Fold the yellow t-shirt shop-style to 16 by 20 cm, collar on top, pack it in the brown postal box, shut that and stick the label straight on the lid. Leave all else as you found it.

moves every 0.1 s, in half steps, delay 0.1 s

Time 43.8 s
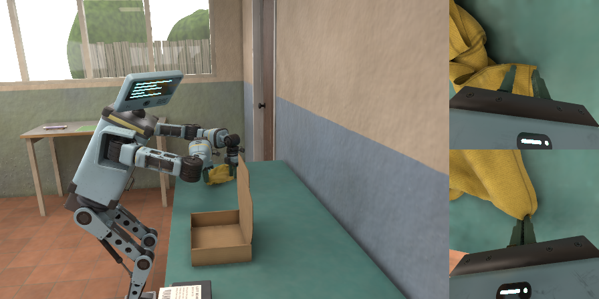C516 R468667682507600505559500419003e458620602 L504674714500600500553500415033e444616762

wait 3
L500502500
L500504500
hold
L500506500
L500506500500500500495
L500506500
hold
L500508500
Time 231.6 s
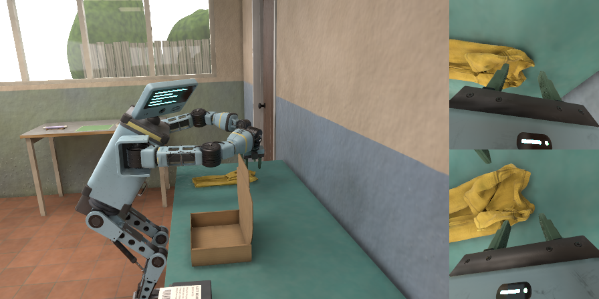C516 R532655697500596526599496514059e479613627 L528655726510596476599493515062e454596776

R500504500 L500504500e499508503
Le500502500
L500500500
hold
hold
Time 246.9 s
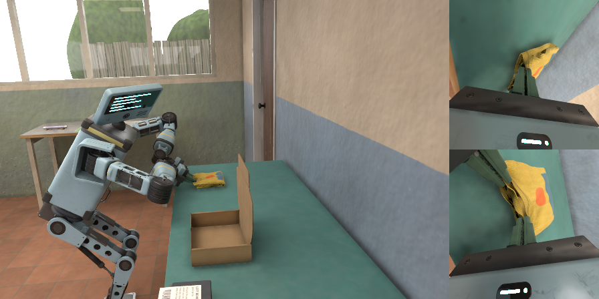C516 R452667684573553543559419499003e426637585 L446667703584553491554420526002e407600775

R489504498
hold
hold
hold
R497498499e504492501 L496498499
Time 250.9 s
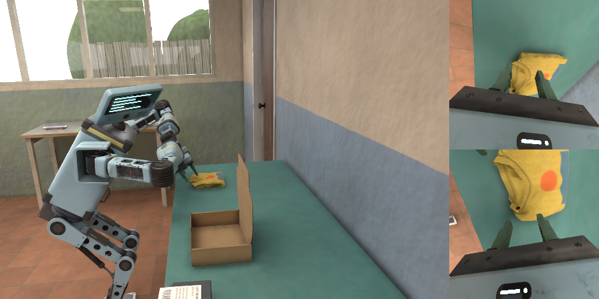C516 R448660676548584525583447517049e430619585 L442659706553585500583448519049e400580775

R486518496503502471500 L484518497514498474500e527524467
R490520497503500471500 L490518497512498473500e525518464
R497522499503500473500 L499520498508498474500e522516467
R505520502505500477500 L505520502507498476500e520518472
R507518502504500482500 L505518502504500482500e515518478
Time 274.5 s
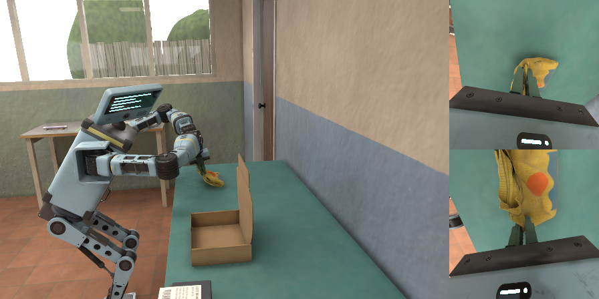C516 R464654680518597517596479521006e433614597 L457654710522598500595479521006e404585773

R486452496502500506500e498476494 L487452498502500506500
R482454496503500508500e497476492 L483454495502500506500
R477456495e497480491 L479454495502500506500
R475458496502500506500e496480495 L475456494502500506500
R475462496 L475462494502500506500
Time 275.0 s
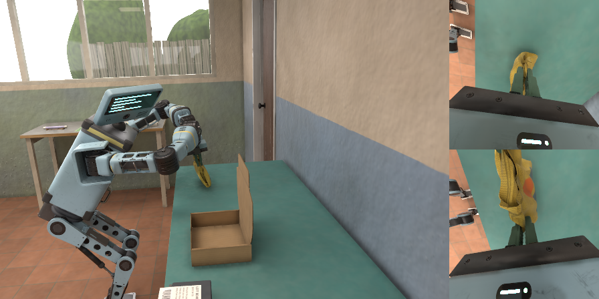C516 R460641679513597520596483521006e433608596 L454641709517599501596484521006e401579772

R477466495503498503500 L479468495
R482480496 L482480498501498504500
R489480498501500502500 L489480498
R495490498501500502500 L493490498501500502500
hold
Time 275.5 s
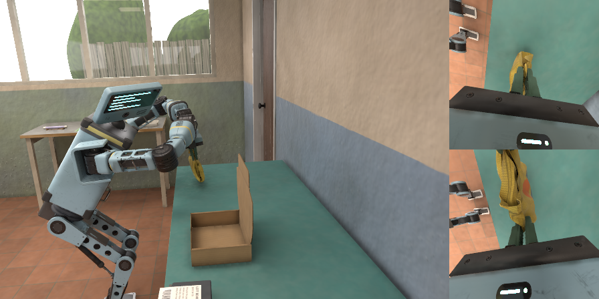C516 R454633678510597522597486521006e432604594 L448633708513599502597486521006e399573771

R500502500
hold
L500500500
hold
hold
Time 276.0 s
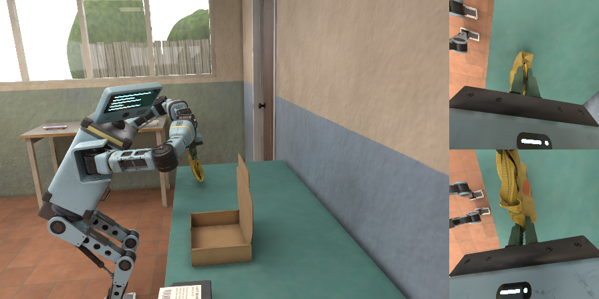C516 R454633677509597522597486521006e432604594 L448633708513599502597487521006e399573771

R498498501
hold
hold
hold
hold
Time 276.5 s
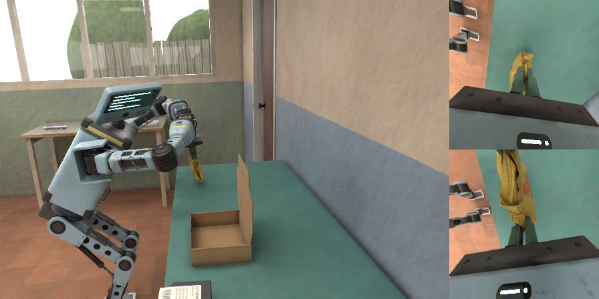C516 R454633678509597522597486521006e432604594 L448633707513599502597487521006e399573771

hold
hold
hold
R500498500 L500498500
R500488500e503508508 L500488500e506508506
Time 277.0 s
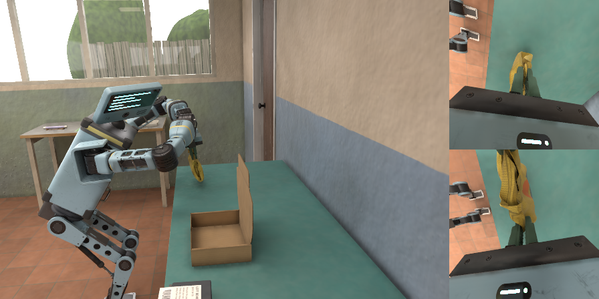C516 R454633678509597522597486521006e432604594 L448633707513599502597487521006e399573771

R500472500e503508514 L500470500501500497500e512510509
R500458500e499496515 L500458500e509502507
R499448498499500498500e499484515 L498448501e508494504
R499446498e497478516 L498446501e504486501
R498454501e496474512 L500454500e502482499
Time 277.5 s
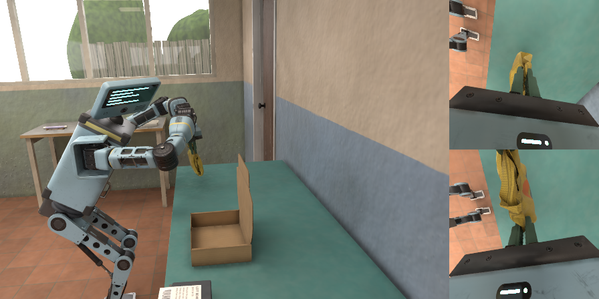C516 R454623677510597522597485521006e432603598 L448623707514599503597485521006e401573773

R500462500e497474510 L502462499e502480499
R500464500e494474508 L500464500e501480497
R500460500e494472508 L499460498e501478497
R500458500e493472511 L500458500e501478497
R500462500e493474509 L500462500e501480497
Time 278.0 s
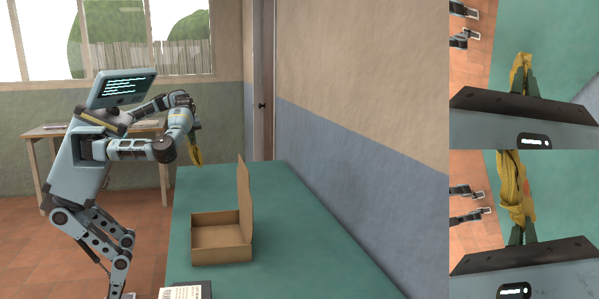C516 R454611677510597522597485521006e431596600 L448611707514599503597486521006e401568772

R502478499501500502500e492482507 L500478500e501488497
R503496501e494500508 L502494499e504504499
Re498506505 L502504499
L500504500501500502500
R499496498500500500500
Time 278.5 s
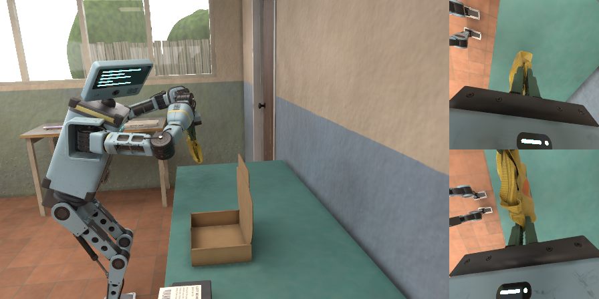C516 R454607678509597522597486521006e429593602 L448607707514599503597486521006e402566772

hold
hold
hold
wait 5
B501499498
B504496492
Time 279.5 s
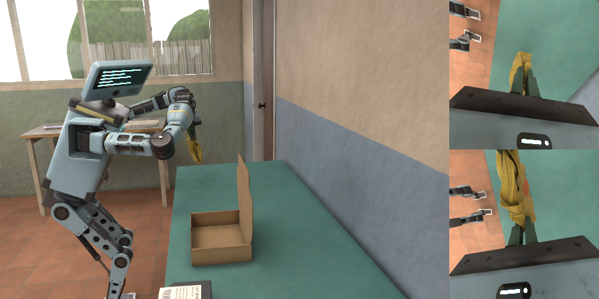C516 R454607677509597522597486521006e429593602 L448607707513599503597486521006e402566771

B509491484
B514485475
B519480467
R503500497 B522476460
B525473454
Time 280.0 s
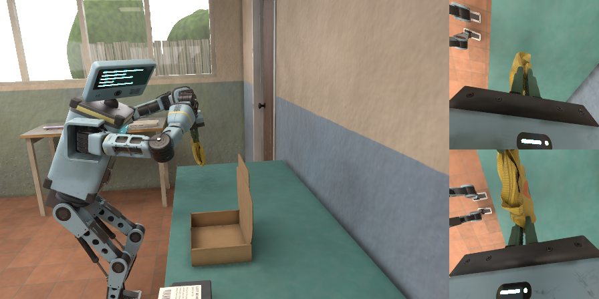C516 R460606663511597521598486514006e430593589 L456606693514599502598486514006e416566760

B528469448
B531466443
B533464440
B534462437
B534461436
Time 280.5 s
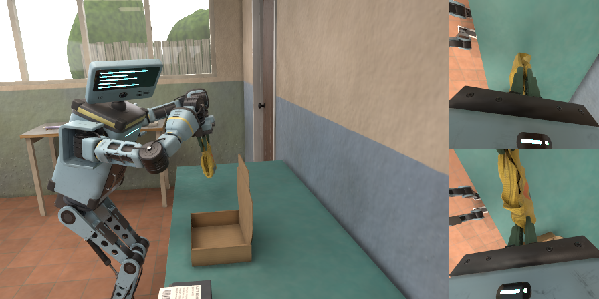C516 R473606619515597519599486494006e428593554 L475607650514599499599486494006e448566724

B534461436
B533462437
B532463439
B531465442
B529468446
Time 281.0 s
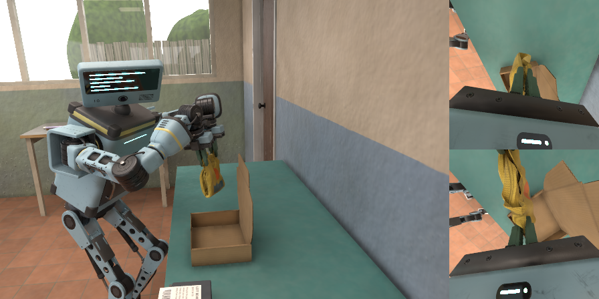C516 R476607565519597515594486470006e416593512 L485607594513599496595487470006e477566672

B526472452
B523475458
B519479465
L499498503498502501500 B515484472
B511489481
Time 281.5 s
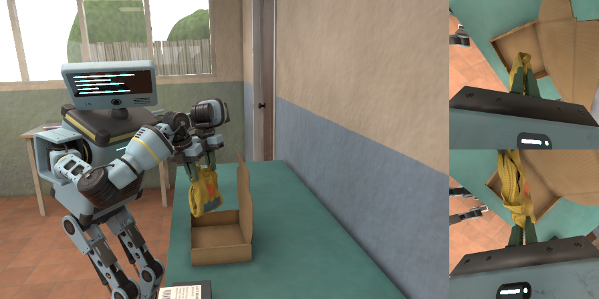C516 R469607526521597511588486454006e402593484 L484607553512599494588487454006e489566631

B506494489
hold
hold
hold
hold
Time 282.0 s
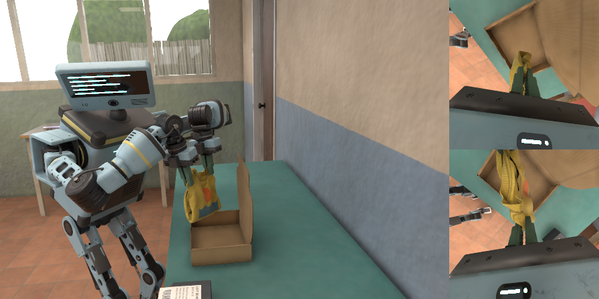C516 R467606518522597510586486451006e398593479 L482606544511599493586487450006e491566623

R501502497500502500500
hold
hold
hold
hold
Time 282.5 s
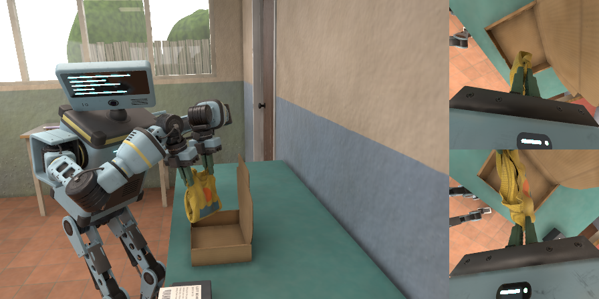C516 R467607518522597510586486450006e398593479 L482606544511599493586486450006e491566623

hold
hold
hold
hold
R499500498502506499500 L505500496502504499500
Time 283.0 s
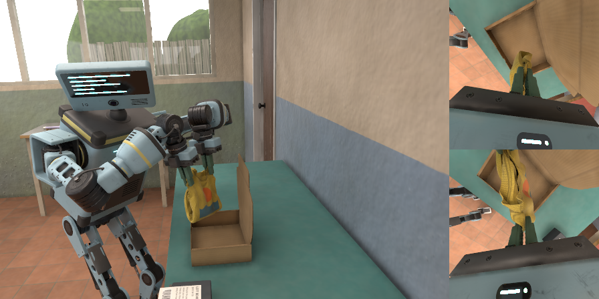C516 R467607518522597510586486450006e398593479 L482606544511599493586486450006e491566623

R501502497502510499500e494490494 L510502492504510499500
R503504497502514499500e488480489 L515504488503514497500
R503504497504520499500e485478486 L520506485505518496500
R503506497506524498500e485482486 L523508481505524496500
R505508496506526498500 L524508479507526495500
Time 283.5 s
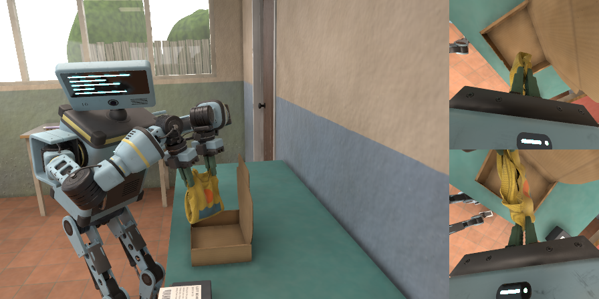C516 R467607517524597509580486441006e396589477 L485607542513599495580487441006e490566620

R506508498506526498500 L526508478507526495500
R506512498506526498500 L526510478505526496500
R508512497503528497500 L526512478504526494500
R508512499503528497500 L526512476504526494500
R509512501503526497500 L523514475503526497500
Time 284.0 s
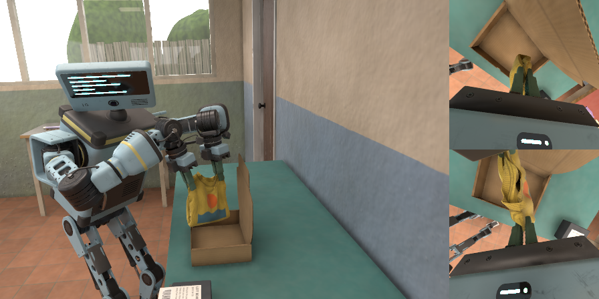C516 R469610517528596507562488423006e394590476 L493610536516599497562487423006e488568614

R509514501503526497500 L524516477505526496500
R510514503501526497500 L524518477504526494500
R510516503501526497500 L523520475504526494500
R512516504501526497500 L522522478506526494500
R512518504501526497500 L522524478506524494500
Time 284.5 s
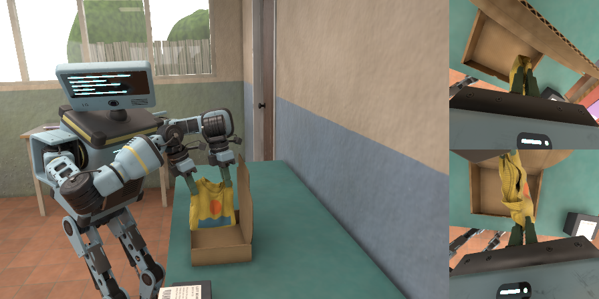C516 R471615517532595503541489409006e395593476 L499614529517598494540488409006e487570609

R512516504499526498500 L518524479504522492500
R510514505499522498500 L517524481504520492500
R508510506499516498500 L512518485504516492500
R508508504500512500500e506494504 L509514488504512492500
Re506492504 L504508492
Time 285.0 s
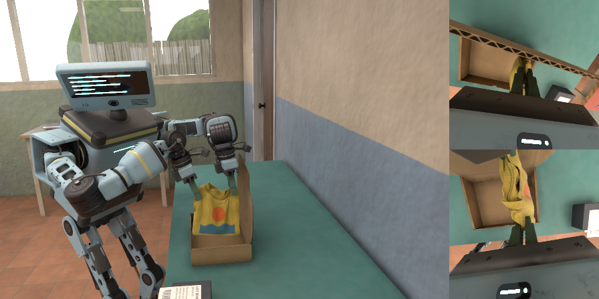C516 R474620518534594498520490403006e396596478 L504619524518598492520488403006e485573605

hold
R500498500
hold
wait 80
R502498499496500501500 L497506499504498494500
R502500499496500499500 L497512497507498491500
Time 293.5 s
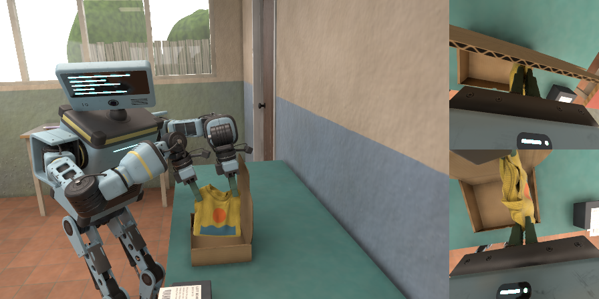C516 R474621518535594497517490402006e396596478 L505620523518598492517489402006e484574604

R504504499498498494500 L498516494507498491500
R505506496499498492500 L500520494508498493500
R504508494498498494500 L502520493508496493500
R503508497499498496500 L502516495
R502504499 L501510497504498492500
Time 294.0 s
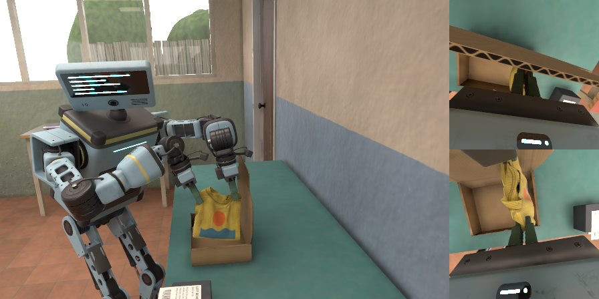C516 R475623517540592497517489402006e394598477 L505623522519598496517492402006e482575601

hold
hold
L500498500501500497500
hold
L500500500
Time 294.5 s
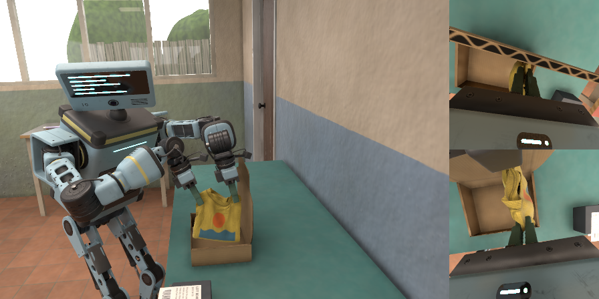C516 R475624517541591497518489402006e394599476 L505624522522597498518494402006e481575599

hold
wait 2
R500500500500502500500 B500498502
R503500501 L502500499500502500500 B499495505
R501500502500504500500 L502500499500504500500 B499492507
R501500502 L502500499500504500500 B499489508
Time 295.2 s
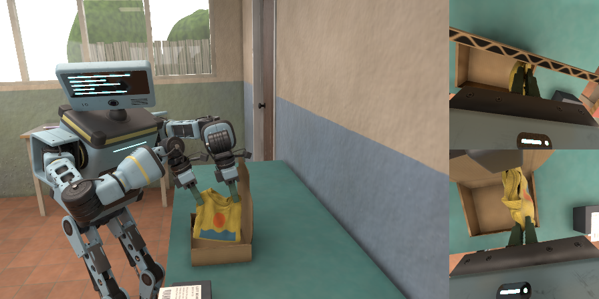C516 R476624517540591497518488402006e394599476 L505625522522597498518494402006e481575599

R503500503500504500500 L504500499500504500500 B500488510
R503500503500506500500 L504500499500506500500 B499487511
R504500505500506500500 L504500499500506500500 B499486512
R502500506500506500500 L503498501500504500500 B499485513
R501500504500506500500 L502498499500504500500 B499485513
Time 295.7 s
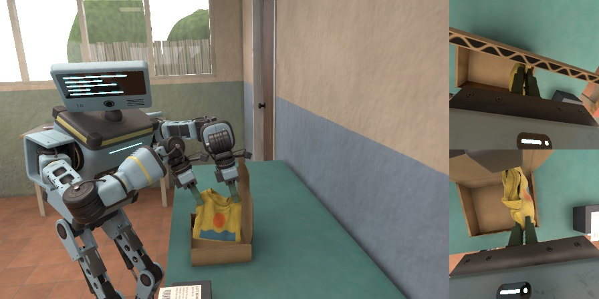C516 R476624517540591496517488402006e397599473 L505625522522597498518494402006e477575599

R503500503 L506500498500506500500 B499486511
R503500503500504500500 B499488510
R503500503500504500500 L503502501500504500500 B500489509
R501500504500504500500 L503500501 B500491508
R503500501 L502500499500502500500 B499493506
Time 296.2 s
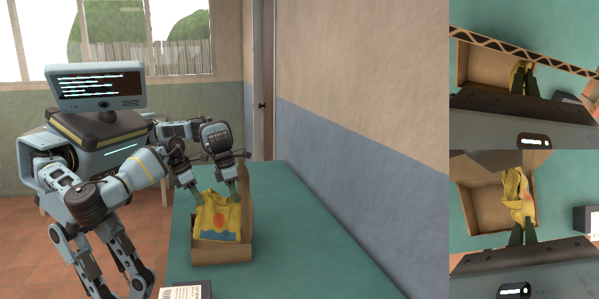C516 R475624517540592496518488402006e399598470 L505624522522597498518494402006e473575598

R501500504 L502500499 B499496504
hold
L501500502
hold
hold
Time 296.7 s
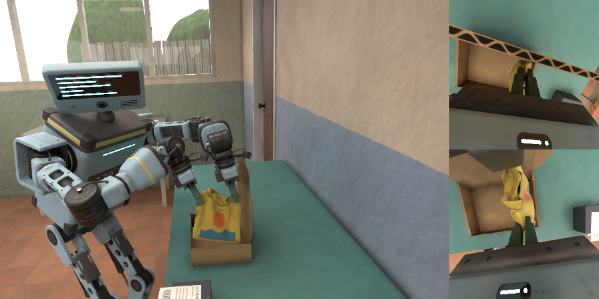C516 R475624517540592496518488402006e400598469 L505624522522597498518493402006e472576598

hold
hold
hold
hold
hold
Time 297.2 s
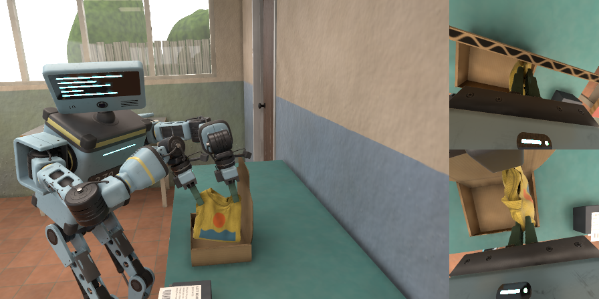C516 R475624517540592496518488402006e400598469 L505624522522597498518494402006e472576598

hold
hold
R501506497 L501504497
R500514494501502497500 L502510493501502502500
R500522489 L501518491503502503500
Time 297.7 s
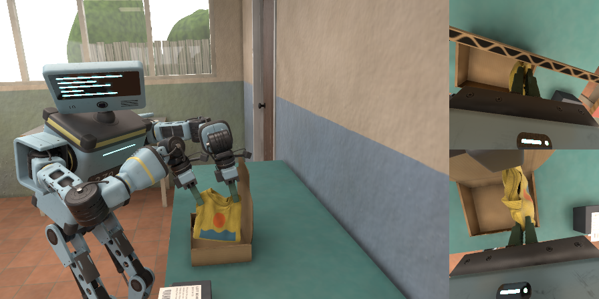C516 R476624517540592496518488402006e400599469 L505625522522597498518493402006e472576597

R500528489503500497500 L500526489
R503532490 L500532489503502501500
R503536490 L504536492503500501500
R502538493500502500500 L502540495
R501540496 L501540497
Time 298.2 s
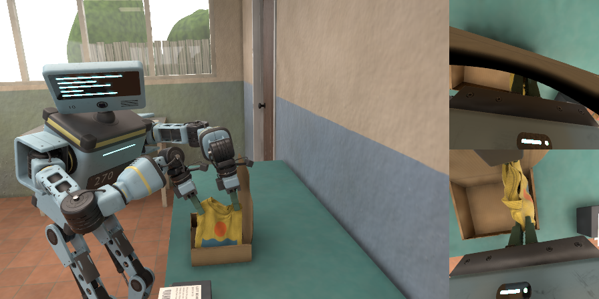C516 R476632514542591498518490402006e397604467 L506632520520598500518496402006e469580592

R501536502 L501536502
R499532504497500499500 L499532504497500499500
R498524507 L500524506
R498516507497500499500 L500516506
R499508504 L499508504
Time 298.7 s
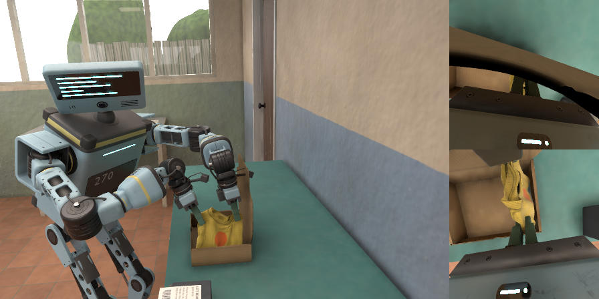C516 R476642515542591497518488402006e395609468 L506642520521598499518495402006e471585594

hold
R500500500
hold
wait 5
R501506504 L499506503498502501500
R501512508498502501500 L498510507
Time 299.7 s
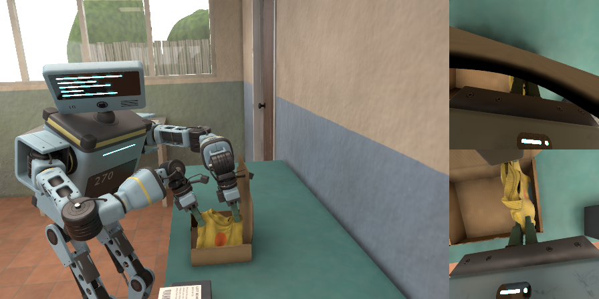C516 R476643515542590496518488402006e395610468 L506643521520598498517495402006e471585595

R499516515 L499514515497500499500
R498516520498500501500 L498518520497500499500
R498520524498500501500 L498520526
R497522527499502503500 L497522529
R495524529 L495524529
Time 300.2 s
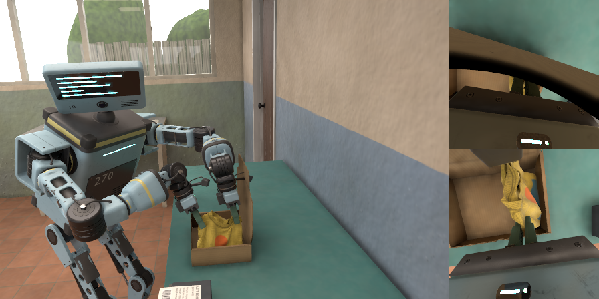C516 R475648521541591494517486402006e398612472 L505648527521598497517493402006e475587603

R497524529 L495524529499500503500
R495524529e508506512 L497524529
R495524527e508506512 L497524529
R497522527500500500500 L495524527
R497524527 L494526525
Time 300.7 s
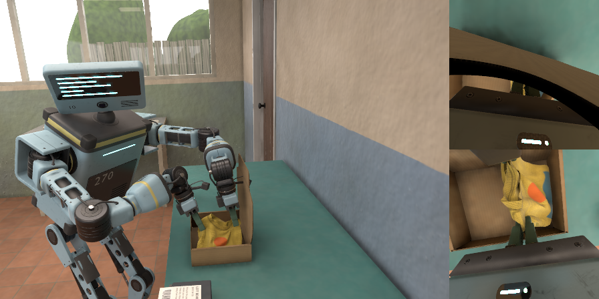C516 R474654528541591494517486402006e400614475 L504654534520598496517493402006e478590610

R497526527501500502500 L497526527501500502500
R496528525 L497526527
R496526525 L498526526503500501500
R497526527503502501500 L496528525
R497526527 L497526527503502501500
